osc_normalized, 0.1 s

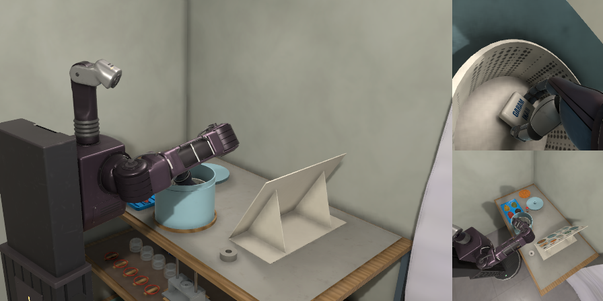R 475 14 57, -14 2 -99, 98 -15 -14, 49, tips 13 8 105, 19 70 105, 5 69 105, -8 36 47, -18 35 43. Base. Camera -664 -1007 835, 75 56 -34, 61 -79 4

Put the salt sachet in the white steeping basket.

[0.000, 0.000, 0.000, 0.000, 0.000, 0.000, 0.14, -0.006, -0.038, 0.000, 0.000, 0.012, 0.000, 0.000, 0.019, 0.006, 0.000, 0.000, 0.000, 0.000, 0.000, 0.000, 0.000, 0.000, 0.000]
